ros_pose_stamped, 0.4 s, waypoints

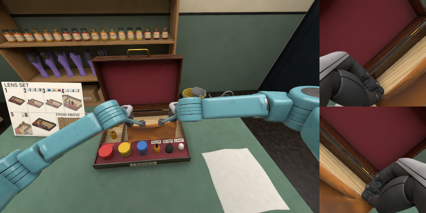R 506 -103 162, 10 0 -100, 100 0 10, 0, tips 15 51 120, 24 50 123, 4 55 125. L 506 95 160, 10 0 -100, -100 0 -10, 0, tips 13 -42 123, 22 -48 125, 4 -53 123. Base. Head -5 42. Camera 131 -7 595, 74 -6 -67, -9 -100 0
right_pose: {position: {x: 0.5062, y: -0.1026, z: 0.1617}, orientation: {x: 0.705, y: 0.708, z: 0.035, w: 0.033}}
right_gripper: {position: 0.0000}
right_thumb: {thumb_x: 0.0146, thumb_y: 0.0506, thumb_z: 0.1200}
right_index: {index_x: 0.0241, index_y: 0.0504, index_z: 0.1235}
right_middle: {middle_x: 0.0040, middle_y: 0.0552, middle_z: 0.1251}
left_pose: {position: {x: 0.5060, y: 0.0954, z: 0.1599}, orientation: {x: -0.706, y: 0.706, z: -0.033, w: 0.034}}
left_gripper: {position: 0.0000}
left_thumb: {thumb_x: 0.0125, thumb_y: -0.0418, thumb_z: 0.1226}
left_index: {index_x: 0.0220, index_y: -0.0481, index_z: 0.1250}
left_middle: {middle_x: 0.0037, middle_y: -0.0526, middle_z: 0.1231}
base: {forward: 0.0000, left: 0.0000, turn_left: 0.000}
head: {pan: -0.086, tilt: 0.734}

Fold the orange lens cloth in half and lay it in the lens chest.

right_pose: {position: {x: 0.5164, y: -0.1042, z: 0.1271}, orientation: {x: 0.705, y: 0.708, z: 0.038, w: 0.036}}
right_thumb: {thumb_x: 0.0184, thumb_y: 0.0653, thumb_z: 0.1120}
right_index: {index_x: 0.0198, index_y: 0.0375, index_z: 0.1169}
right_middle: {middle_x: 0.0047, middle_y: 0.0457, middle_z: 0.1202}
left_pose: {position: {x: 0.5173, y: 0.0945, z: 0.1251}, orientation: {x: -0.706, y: 0.706, z: -0.036, w: 0.036}}
left_thumb: {thumb_x: 0.0181, thumb_y: -0.0669, thumb_z: 0.1107}
left_index: {index_x: 0.0187, index_y: -0.0279, index_z: 0.1145}
left_middle: {middle_x: 0.0050, middle_y: -0.0483, middle_z: 0.1211}
base: {forward: 0.0002, left: 0.0001, turn_left: 0.000}
head: {pan: -0.084, tilt: 0.733}
